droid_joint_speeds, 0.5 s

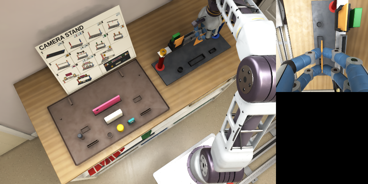R joints 30 19 93 1 69 -30, 743 -270 274, 0 1 -100, 100 -1 0, 0, tips 18 -7 146, 18 7 146, -18 7 146, -18 -7 146. Torso joints 420. Camera 418 272 1097, 29 -19 -94, -54 -84 0

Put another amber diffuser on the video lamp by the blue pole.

[0.27, 0.48, -0.96, 0.01, 0.47, -0.29, 1.00, 0.000, 0.000, 0.000, 0.000, 0.000, 0.000, 0.000, 0.000, 0.000, 0.000, 0.000, 0.000, 0.000]
